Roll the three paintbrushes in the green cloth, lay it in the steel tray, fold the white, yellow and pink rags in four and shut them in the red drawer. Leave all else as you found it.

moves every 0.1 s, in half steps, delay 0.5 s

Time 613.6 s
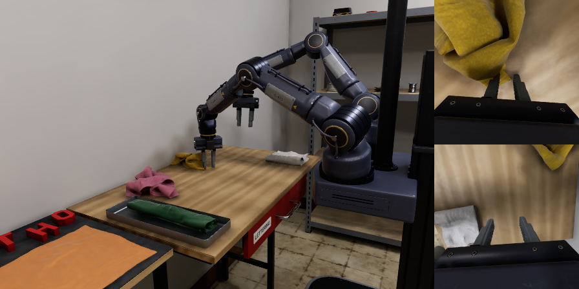C514 R528573614493599488419501559050e604486604 L487608577500600500597500524026e528511522

hold
L502500499500500500494
hold
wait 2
L502500499500500500495
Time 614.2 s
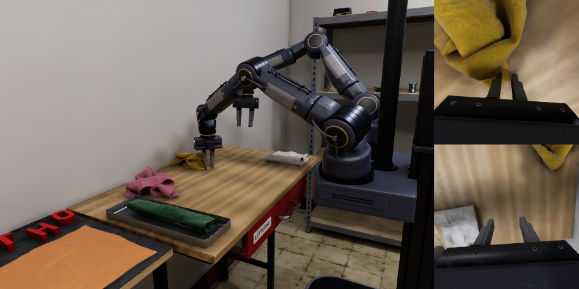C514 R528573614493599488419501559050e604486604 L487608577500600500597500524019e528511522

hold
L503500498500500500497
hold
L502500499
hold
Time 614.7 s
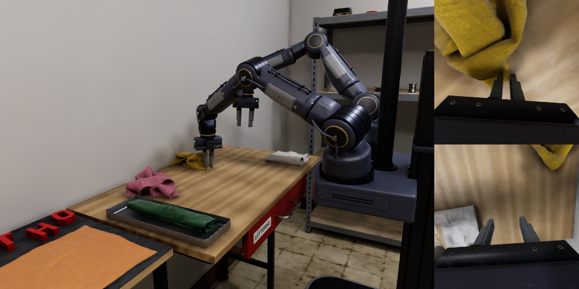C514 R528573614493599488419501559050e604486604 L487608577499600500597501524006e528511522

hold
L505478496
L509456491
L510442490
L512438486
L514434485500502500500
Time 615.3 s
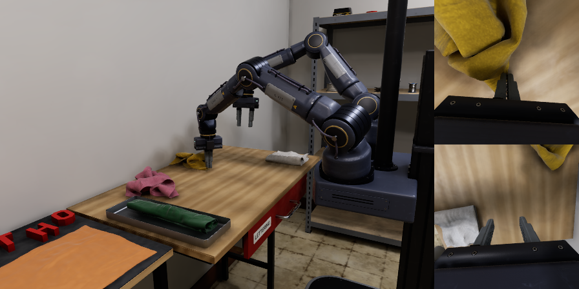C514 R528573614493599488419501559050e604486604 L487608577499600500597501524002e529511522

L516430481500504500500
L521424478500504500500
L523422474500504500500
L524420472500504500500
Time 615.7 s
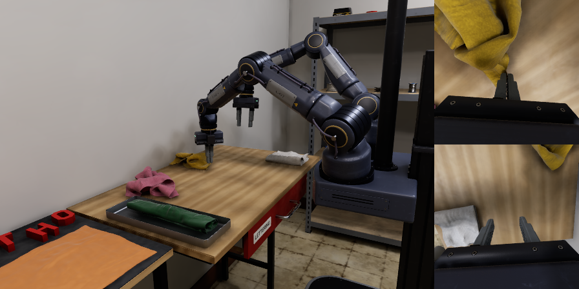C514 R528573614493599488419501559050e604486604 L488601576499600500597501524002e530506520

L526418471499506498500
L528418470499506498500
L527418468
L525418470500504500500
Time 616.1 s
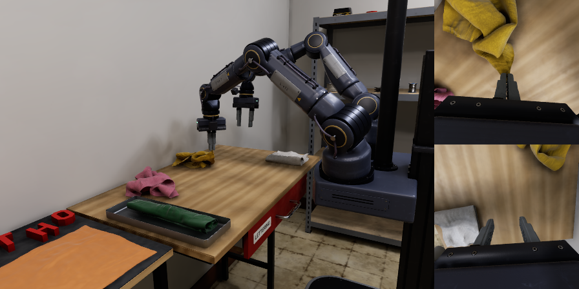C514 R528573614493599488419501559050e604486604 L491586572499600500598501522002e535496514

L524422472500506500500
L524424475501506502500
L525424477502506503500
L525428477501506504500
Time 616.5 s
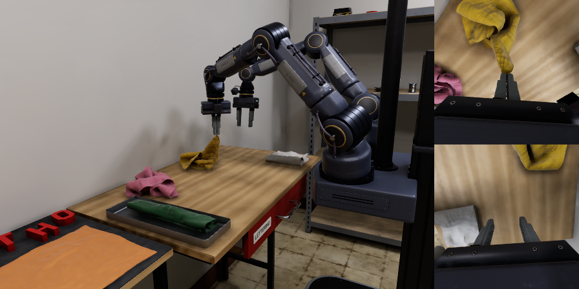C514 R528573614493599488419501559050e604486604 L497569566499600500598501518002e541486505

L524426475501506504500
L522426476502506503500
L522428476502506503500
L524428478502508506500
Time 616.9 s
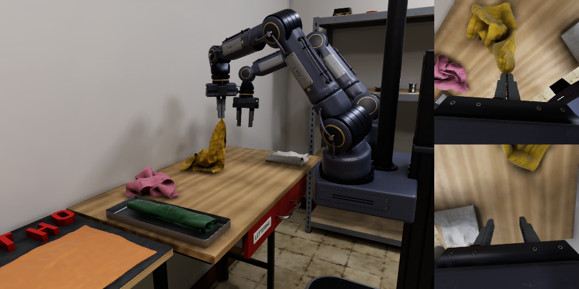C514 R528573614493599488419501559050e604486604 L502551560499600501599501514002e547479496

L524428478502508506500
L524430478501506504500
L524430478502506503500
L523430481504506505500
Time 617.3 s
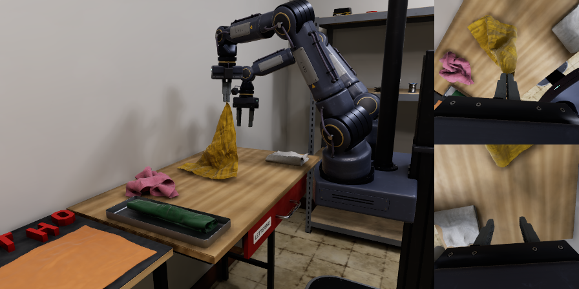C514 R528573614493599488419501559050e604486604 L507534555496600503599504509002e554473487

L524430478502506506500
L525432480501508504500
L523436481502506503500
L515460489502504503500
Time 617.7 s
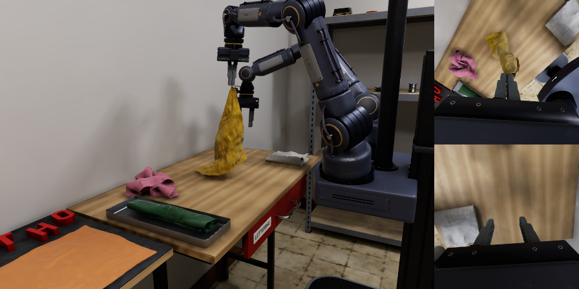C514 R528573614493599488419501559050e604486604 L511520550492600504600508505002e558471482

hold
hold
hold
hold
